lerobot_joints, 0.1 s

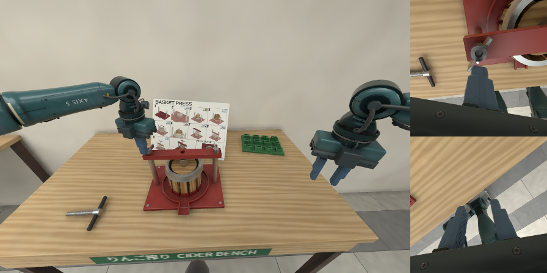R joints 131 72 -122 120 -76 92 71, 366 -324 249, 0 -1 -100, -45 -89 1, 34. L joints 103 36 -100 84 -79 89 26, 525 191 227, -1 -1 -100, -35 -94 1, 0. Torso joints 406. Base. Head -2 34. Camera 118 -4 553, 83 -3 -56, -4 -100 0
{"right_j1.pos": 131.1, "right_j2.pos": 72.4, "right_j3.pos": -121.5, "right_j4.pos": 120.2, "right_j5.pos": -76.1, "right_j6.pos": 91.7, "right_j7.pos": 71.4, "right_grip.pos": 31, "left_j1.pos": 103.2, "left_j2.pos": 36.3, "left_j3.pos": -100.4, "left_j4.pos": 83.7, "left_j5.pos": -78.6, "left_j6.pos": 88.7, "left_j7.pos": 25.6, "left_grip.pos": 0, "t1.pos": 406.2, "forward.pos": 0.0, "left.pos": 0.0, "turn_left.pos": 0.0, "pan.pos": -2.4, "tilt.pos": 34.0}

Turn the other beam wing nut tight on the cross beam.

{"right_j1.pos": 131.1, "right_j2.pos": 72.3, "right_j3.pos": -121.5, "right_j4.pos": 120.2, "right_j5.pos": -76.1, "right_j6.pos": 91.7, "right_j7.pos": 71.4, "right_grip.pos": 31, "left_j1.pos": 102.7, "left_j2.pos": 36.5, "left_j3.pos": -100.7, "left_j4.pos": 79.4, "left_j5.pos": -78.6, "left_j6.pos": 89.2, "left_j7.pos": 26.2, "left_grip.pos": 0, "t1.pos": 406.2, "forward.pos": -0.1, "left.pos": 0.1, "turn_left.pos": 0.0, "pan.pos": -2.5, "tilt.pos": 34.0}
